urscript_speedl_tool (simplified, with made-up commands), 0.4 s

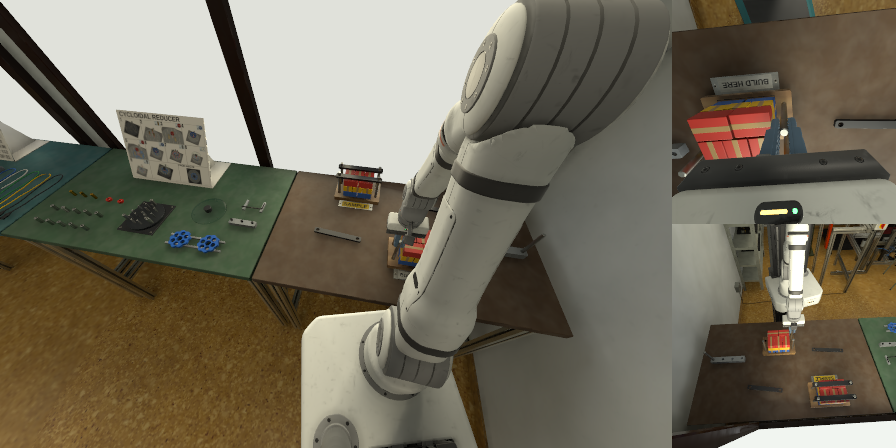R 207 616 394, 0 100 1, -98 0 18, 11. Base. Camera 741, 0 79 61, 100 0 0

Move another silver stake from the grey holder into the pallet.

speedl(in_tool([0.000, 0.000, 0.000, 0.00, 0.00, 0.00]), a=5)
rq_move(206)
set_base([0.000, 0.000, 0.000])
